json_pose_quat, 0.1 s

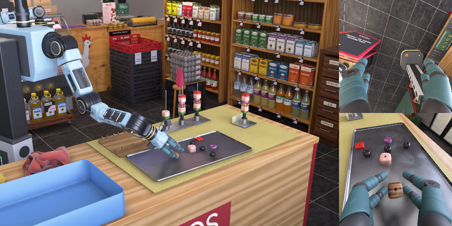R 142 -780 39, 59 -48 -65, -63 -78 0, 29, tips 19 -22 131, 19 23 131, -19 24 131, -19 -25 131. L 419 342 302, 0 0 -100, 0 -100 0, 112, tips 19 66 131, 19 -66 131, -19 -66 131, -19 66 131. Base. Camera -1122 -1576 751, 79 52 -34, 55 -84 0
{"right": {"position": [0.142, -0.780, 0.039], "rotation": [0.141, 0.855, -0.303, 0.397], "gripper": 0.029, "thumb": [0.019, -0.022, 0.131], "index": [0.019, 0.023, 0.131], "middle": [-0.019, 0.024, 0.131], "ring": [-0.019, -0.025, 0.131]}, "left": {"position": [0.419, 0.342, 0.302], "rotation": [0.001, 1.000, 0.000, -0.001], "gripper": 0.112, "thumb": [0.019, 0.066, 0.131], "index": [0.019, -0.066, 0.131], "middle": [-0.019, -0.066, 0.131], "ring": [-0.019, 0.066, 0.131]}, "base": [0.000, 0.000, 0.000]}

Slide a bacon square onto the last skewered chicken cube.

{"right": {"position": [0.142, -0.781, 0.043], "rotation": [0.140, 0.855, -0.303, 0.396], "gripper": 0.016, "thumb": [0.019, -0.018, 0.130], "index": [0.019, 0.015, 0.129], "middle": [-0.019, 0.015, 0.129], "ring": [-0.019, -0.017, 0.129]}, "left": {"position": [0.419, 0.341, 0.303]}}
